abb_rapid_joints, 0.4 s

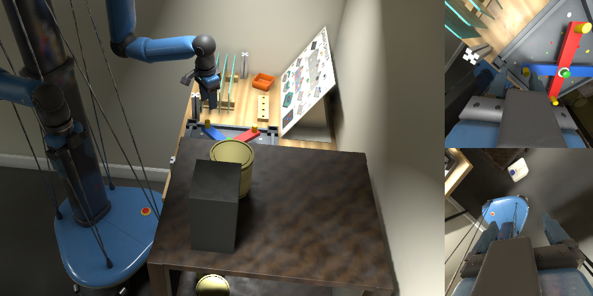R joints 0 -39 141 0 -94 0, 233 -215 189, 14 0 -99, 0 -100 0, 94. L joints 8 -11 121 -4 -107 55, 362 271 169, 4 7 -100, 90 -43 0, 48. Torso joints 818. Base. Camera 1025 -688 1043, -39 62 -69, 84 55 2
T_ROB_R: MoveAbsJ [-0.1,-38.6,141.3,0.0,-94.4,-0.1], vmax, fine, tool0;
T_ROB_R: g_MoveTo 94.0;
T_ROB_L: MoveAbsJ [8.4,-11.3,120.9,-3.6,-107.1,54.6], vmax, fine, tool0;
T_ROB_L: g_MoveTo 48.3;
Set_torso [818.4];
Set_base [0.0,0.0,0.0];

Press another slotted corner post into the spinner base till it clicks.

T_ROB_R: MoveAbsJ [-0.3,-38.6,141.3,-0.1,-94.5,0.1], vmax, fine, tool0;
T_ROB_L: MoveAbsJ [26.6,-10.2,119.4,-5.2,-105.2,50.6], vmax, fine, tool0;
Set_base [0.1,0.0,0.0];
